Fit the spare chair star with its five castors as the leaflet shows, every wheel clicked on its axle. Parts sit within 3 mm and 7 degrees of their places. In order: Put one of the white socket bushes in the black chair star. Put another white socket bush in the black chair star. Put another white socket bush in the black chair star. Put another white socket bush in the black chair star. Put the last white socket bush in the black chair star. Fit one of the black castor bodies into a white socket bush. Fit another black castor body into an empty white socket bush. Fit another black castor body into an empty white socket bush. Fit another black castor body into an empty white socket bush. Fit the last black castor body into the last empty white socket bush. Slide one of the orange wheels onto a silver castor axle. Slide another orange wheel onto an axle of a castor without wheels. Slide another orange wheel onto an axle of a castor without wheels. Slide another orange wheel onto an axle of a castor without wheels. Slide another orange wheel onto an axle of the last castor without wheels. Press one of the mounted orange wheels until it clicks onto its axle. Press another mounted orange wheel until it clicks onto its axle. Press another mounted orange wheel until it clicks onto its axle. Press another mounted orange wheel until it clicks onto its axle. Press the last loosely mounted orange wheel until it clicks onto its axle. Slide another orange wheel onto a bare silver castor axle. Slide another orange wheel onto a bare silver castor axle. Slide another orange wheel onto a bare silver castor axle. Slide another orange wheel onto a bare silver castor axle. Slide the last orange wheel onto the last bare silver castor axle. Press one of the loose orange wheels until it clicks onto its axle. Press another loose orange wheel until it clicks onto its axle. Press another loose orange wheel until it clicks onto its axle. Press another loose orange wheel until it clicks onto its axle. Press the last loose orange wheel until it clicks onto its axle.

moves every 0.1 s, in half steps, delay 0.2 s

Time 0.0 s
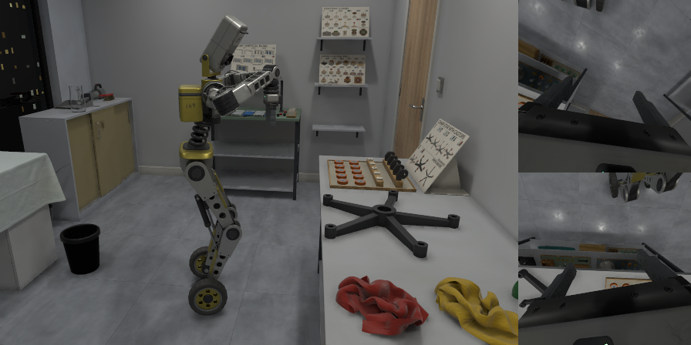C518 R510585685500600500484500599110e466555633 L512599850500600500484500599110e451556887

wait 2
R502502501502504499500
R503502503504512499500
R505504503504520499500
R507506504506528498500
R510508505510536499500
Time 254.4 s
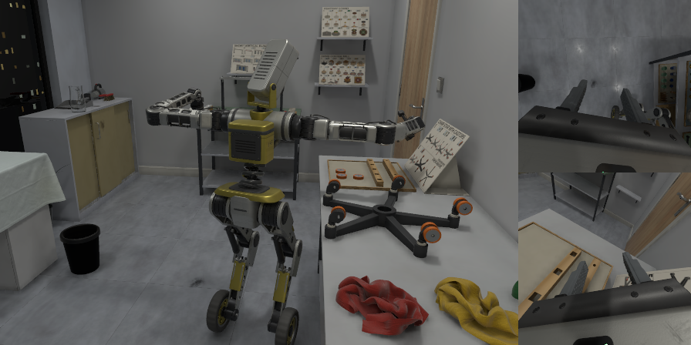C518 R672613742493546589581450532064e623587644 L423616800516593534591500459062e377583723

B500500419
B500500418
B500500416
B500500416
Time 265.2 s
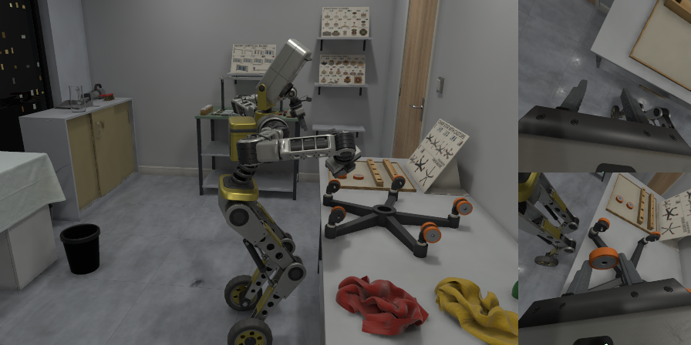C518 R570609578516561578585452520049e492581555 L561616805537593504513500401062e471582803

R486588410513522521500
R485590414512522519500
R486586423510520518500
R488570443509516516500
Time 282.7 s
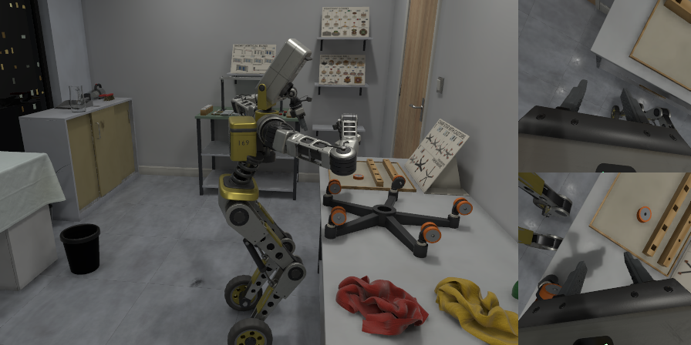C518 R592624665511592537573467560068e569594574 L561616805537593505513500401062e471582803

R544504597461462469500
R543514595461464470500
R543528593463464470500
R541546588464466472500
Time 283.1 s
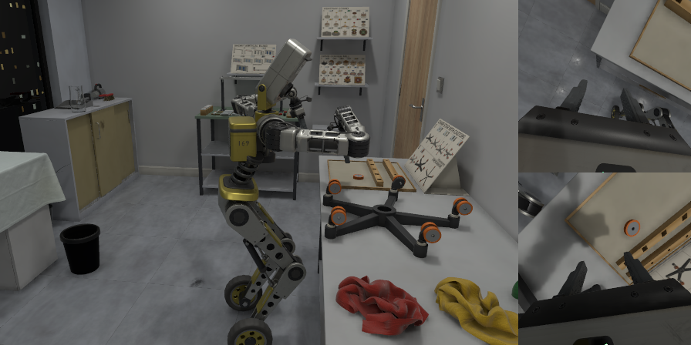C518 R602624687526596514546476585068e587588605 L561616805537593505513500401062e471582803

R539558582467468475500
R537566568474472479500
R531568551480478483500
R521554531488486489500
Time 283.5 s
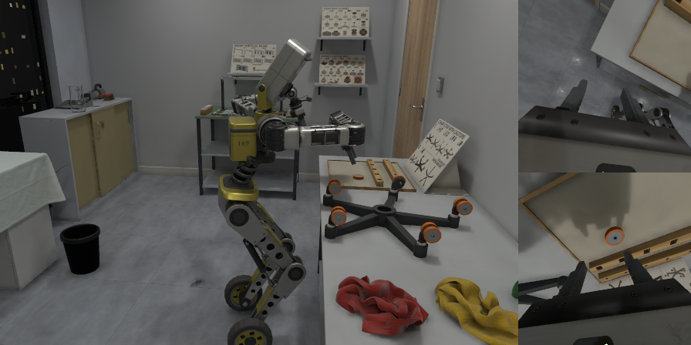C518 R612636706545589496519495598068e589585636 L561616805537593505513500401062e471582803

R512534517494492496500
R506518504
hold
R500504500
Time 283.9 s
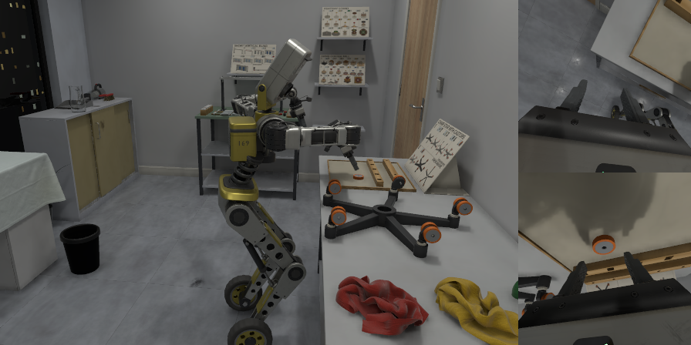C518 R615643711550586493512500599068e588588643 L561616805537593505513500401062e471582803

hold
hold
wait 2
R502506499
R506512498
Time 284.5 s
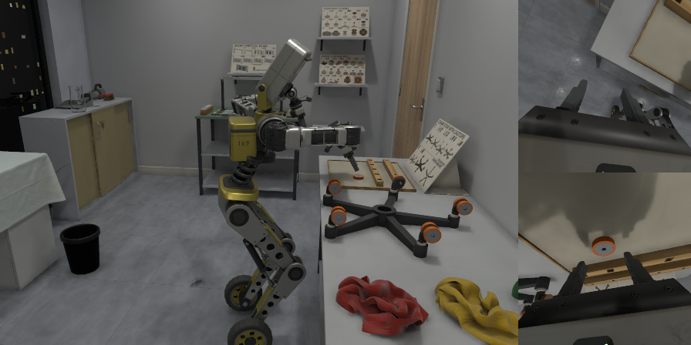C518 R615644711550586494512500599068e588588643 L561616805537593505513500401062e471582803

R510524499
R515534500
R515540500
R514538498
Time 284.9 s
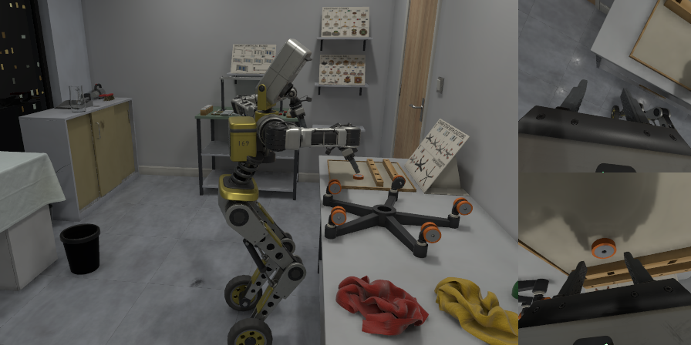C518 R617649711550587494512500599068e588591643 L561616805537593505513500401062e471582803

R510528499
R506516500500500500460
R504508501500500500460
R502504499500500500460
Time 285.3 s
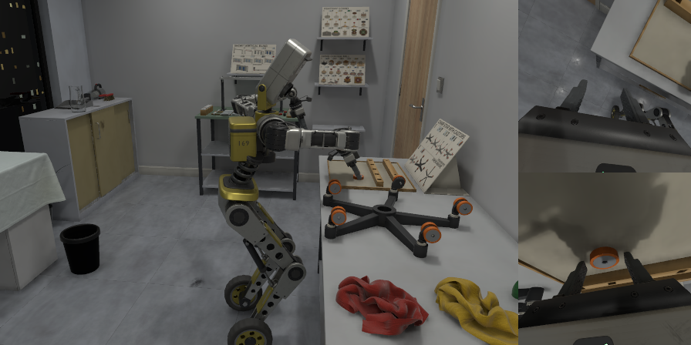C518 R619655711550587494512500599068e588594643 L561616805537593505513500401062e471582803

R500502500500500500490
R500502500500500500490
R500502500500500500490
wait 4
R500492500
R501478496503502501500
R504448486508506506500
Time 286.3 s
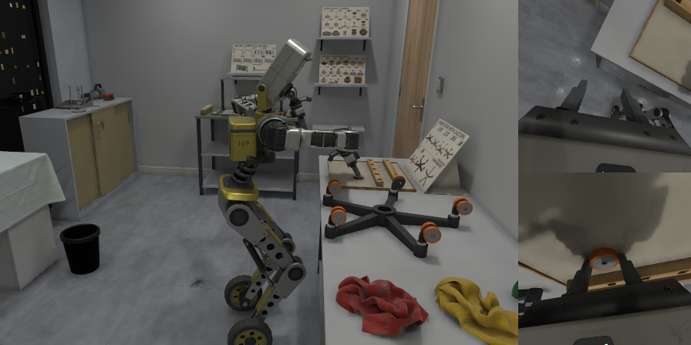C518 R619655711550587494512500599049e588594643 L561616805537593505513500401062e471582803

R506422473512512511500
R510402459518518515500
R513396450523522518500
R515400441526524521500
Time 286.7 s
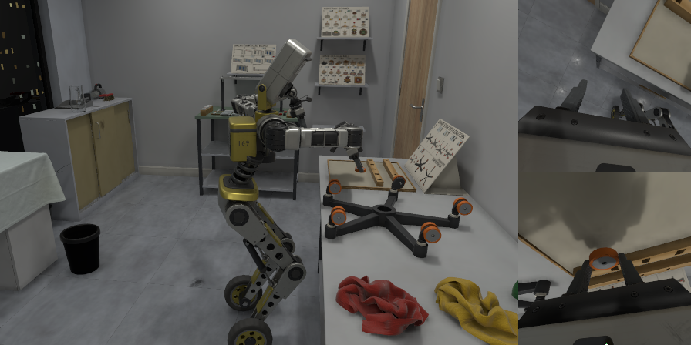C518 R620642707545589497518494598049e589589638 L561616805537593505513500401062e471582803

R515414436528526522500
R516436432531530526500
R519456427534534529500
R521478420537536530500
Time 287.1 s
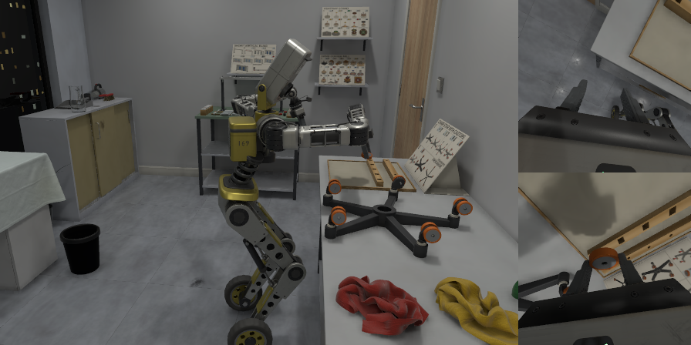C518 R623622694531595509538479590049e590582622 L561616805537593504513500401062e471582803

R524492417539536531500
R525498414542538533500
R525498414542538533500
R525496414542538533500
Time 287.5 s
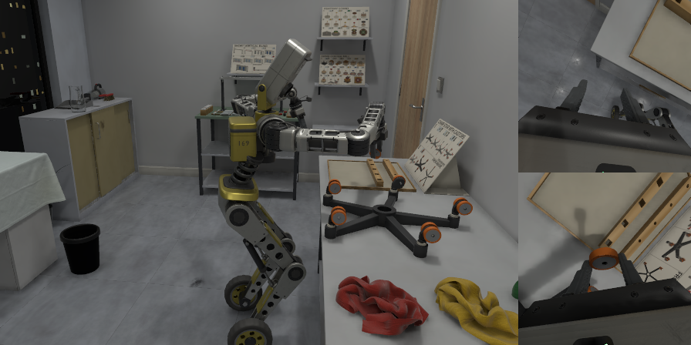C518 R628618677514594530566469568049e587586603 L561616805537593504513500401062e471582803

R525498414540538533500
R527504414539538531500
R528512416539536530500
R527530420539534530500
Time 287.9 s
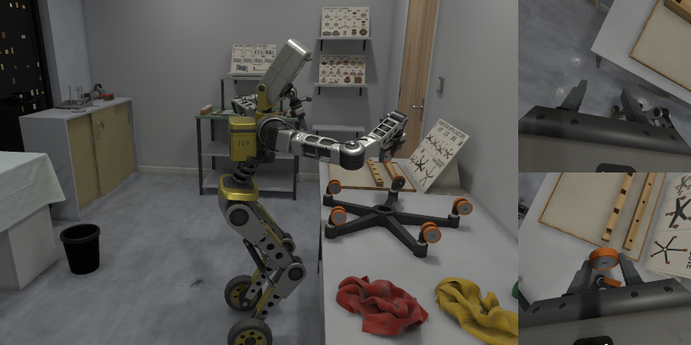C518 R633617658504583556589472536049e579593586 L561616805537593504513500401062e471582803

R527550426536532528500
R524570431531530526500
R522578438528528522500
R519572456523522518500
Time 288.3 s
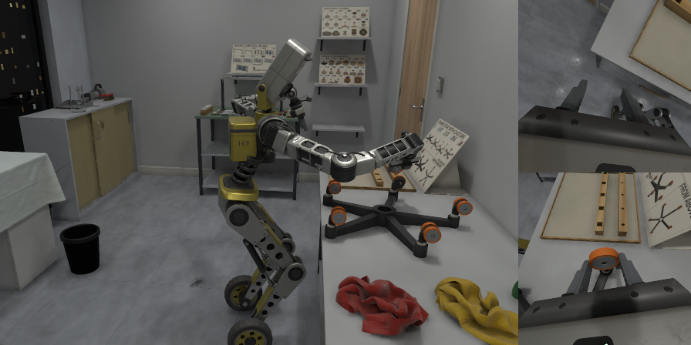C518 R640627639505563577599488503049e569603576 L561616805537593504513500401062e471582803

R515556476517516513500
R511532501509510508500
R505514515503504503500
R502504518
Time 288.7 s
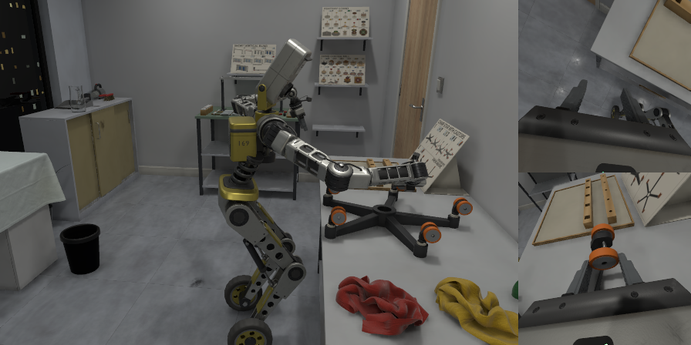C518 R643639633509553584599499490049e567609575 L561616805537593505513500401062e471582803

R502502512
hold
R501498502
hold
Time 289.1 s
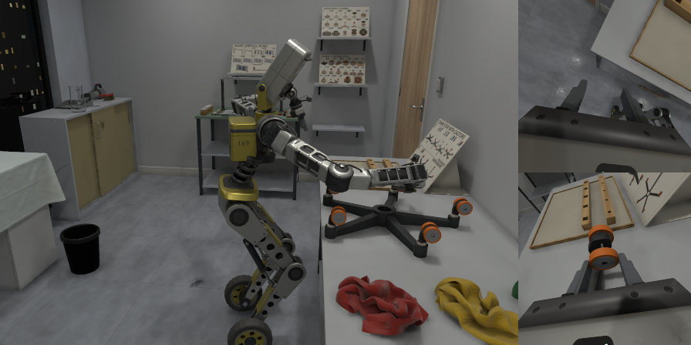C518 R644640636509553584599500489049e567610577 L561616805537593505513500401062e471582803

hold
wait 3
R501500508
R501498516
R502498520
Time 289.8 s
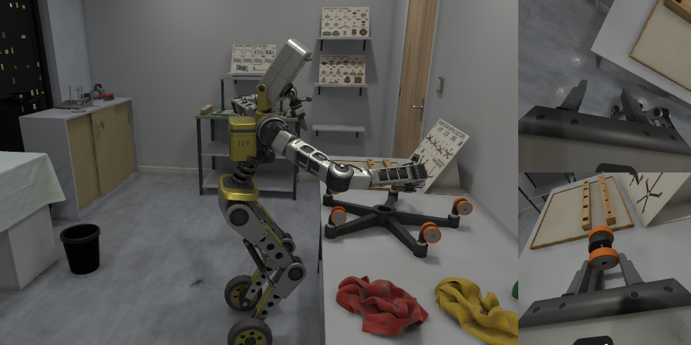C518 R644640637509553584599500489049e568610577 L561616805537593505513500401062e471582803

R504500518
R503502516
R502500514
R501500510
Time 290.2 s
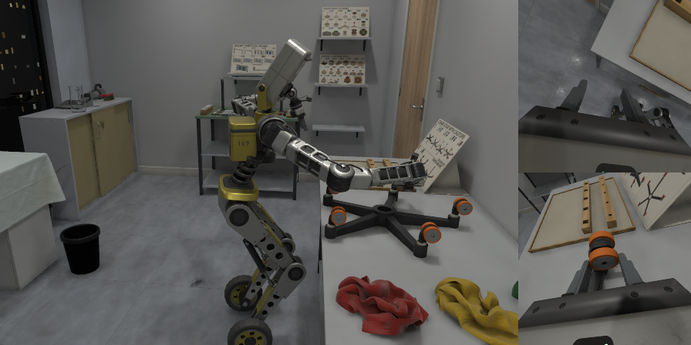C518 R644640641509553584599500489049e569611578 L561616805537593505513500401062e471582803

hold
hold
hold
hold
hold
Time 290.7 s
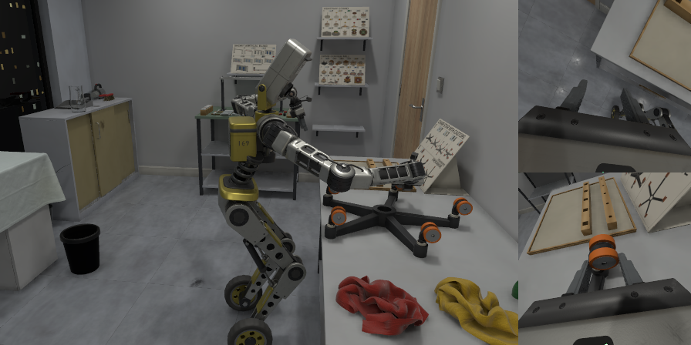C518 R644640642509553584599500489049e569611579 L561616805537593505513500401062e471582803

hold
R500500500502500499515
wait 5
R499494492
R498488482
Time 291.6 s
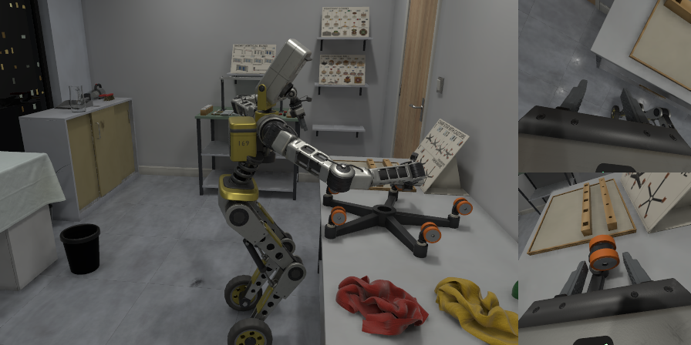C518 R644640642510552585599500489064e569611579 L561616805537593505513500401062e471582803

R496478468498504501500
R494468462497508503500
R497456472496520506500
R499450490492534509500
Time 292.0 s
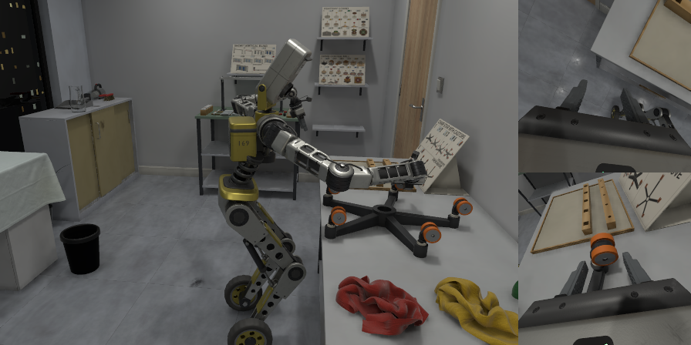C518 R644635636511553584599501486064e567609575 L561616805537593505513500401062e471582803

R500450506490548514500
R499454517487556517504
R500462521487560517500
R498474520487562517500
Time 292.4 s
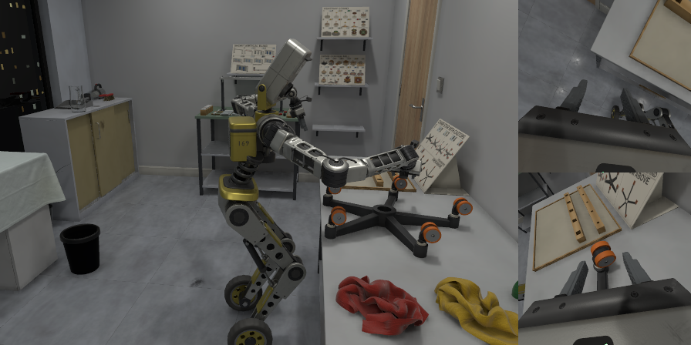C518 R644625636532562572589507455068e561601568 L561616805537593505513500401062e471582803

R497488518489562518500
R497496518489562518500
R495506518487562517500
R495512516487562517500
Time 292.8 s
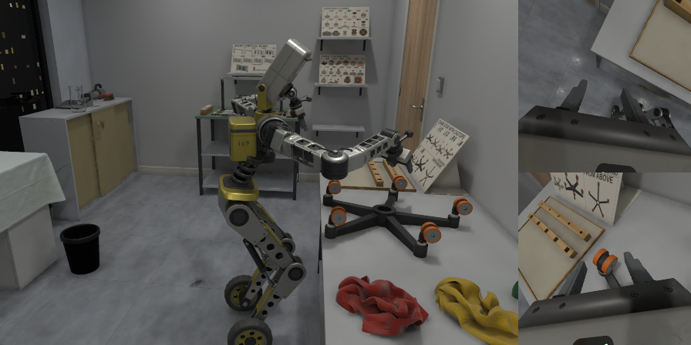C518 R643621640551573547559510420068e562595568 L561616805537593505513500401062e471582803

R494520514487562517500
R492524515487562517500
R492526513488556514500
R493528511490548514500
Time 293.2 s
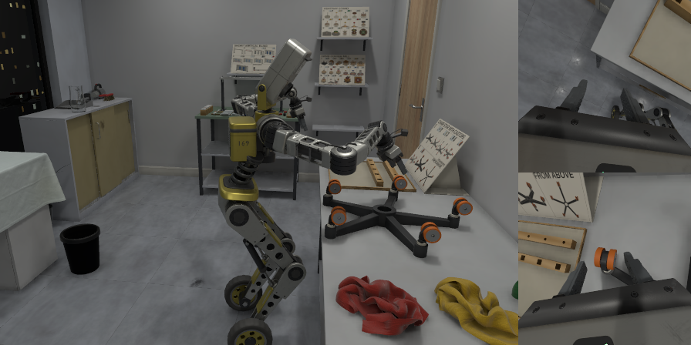C518 R641625644555582514517506402068e572594577 L561616805537593505513500401062e471582803

R494522508492534509500
R496512506496520506500
hold
hold
